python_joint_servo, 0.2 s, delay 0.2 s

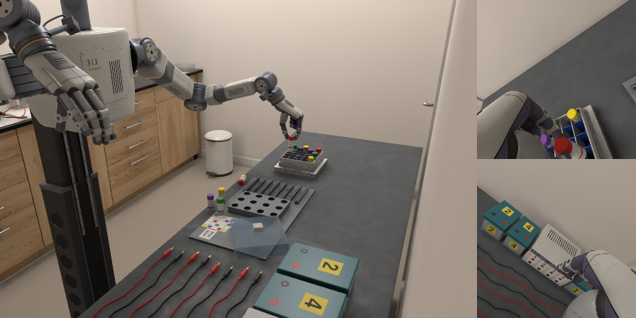R joints 102 87 -72 123 -95 85 -144, 444 -375 422, 0 0 -100, 100 0 0, 96, tips 15 -12 123, 21 106 124, 4 106 125, -13 107 122, -28 104 102. L joints 6 52 7 99 45 -70 13, 531 494 150, 1 0 -100, -99 -16 -1, 8, tips 15 -31 124, 16 -62 125, 7 -45 62, -11 -42 56, -22 -42 51. Torso joints 825. Base. Camera 985 -832 632, -42 82 -38, 89 45 -1
right.servo_j([1.772, 1.512, -1.248, 2.146, -1.659, 1.482, -2.507])
right.gripper.move(0.096)
right.move_thumb(0.015, -0.012, 0.123)
right.move_index(0.021, 0.106, 0.124)
right.move_middle(0.004, 0.106, 0.125)
right.move_ring(-0.013, 0.107, 0.122)
right.move_little(-0.028, 0.104, 0.102)
left.servo_j([0.113, 0.904, 0.114, 1.729, 0.786, -1.226, 0.227])
left.gripper.move(0.008)
left.move_thumb(0.015, -0.031, 0.124)
left.move_index(0.016, -0.062, 0.125)
left.move_middle(0.007, -0.045, 0.062)
left.move_ring(-0.011, -0.042, 0.056)
left.move_little(-0.022, -0.042, 0.051)
torso.move(0.825)
base.move(0.000, 0.000, 0.000)

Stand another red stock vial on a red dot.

right.servo_j([1.772, 1.513, -1.248, 2.146, -1.658, 1.482, -2.508])
left.servo_j([0.137, 0.937, 0.138, 1.570, 0.867, -1.158, 0.087])
left.gripper.move(0.000)
left.move_thumb(0.016, -0.041, 0.121)
left.move_index(0.017, -0.051, 0.122)
left.move_ring(-0.011, -0.043, 0.056)
left.move_little(-0.021, -0.041, 0.052)
